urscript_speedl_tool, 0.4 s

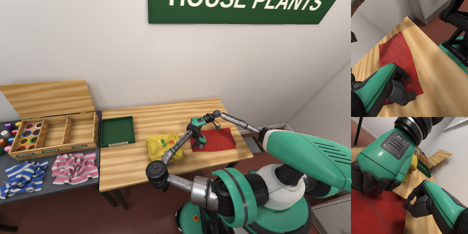R 213 942 659, -24 97 -4, -95 -24 -20, 0, tips 15 41 123, 18 51 124, 7 45 63, -10 43 56, -22 42 51. L 239 951 540, -21 98 -6, -93 -22 -30, 16, tips 15 -25 124, 15 -69 125, 7 -43 74, -10 -41 66, -21 -39 60. Base. Camera 971, 8 76 64, 99 -10 0

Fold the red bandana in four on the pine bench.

speedl(in_tool([0.000, 0.000, 0.000, 0.00, 0.00, 0.00]), a=5) # right
rq_move(255) # right
set_thumb([0.000, 0.000, 0.000]) # right
set_index([0.000, 0.000, 0.000]) # right
set_middle([0.000, 0.000, 0.000]) # right
set_ring([0.000, 0.000, 0.000]) # right
set_little([0.000, 0.000, 0.000]) # right
speedl(in_tool([0.001, 0.004, 0.012, 0.44, 0.01, 0.00]), a=5) # left
rq_move(211) # left
set_thumb([0.000, 0.000, 0.000]) # left
set_index([0.000, 0.000, 0.000]) # left
set_middle([0.000, 0.000, 0.000]) # left
set_ring([0.000, 0.000, 0.000]) # left
set_little([0.000, 0.000, 0.000]) # left
set_base([0.000, 0.000, 0.000])
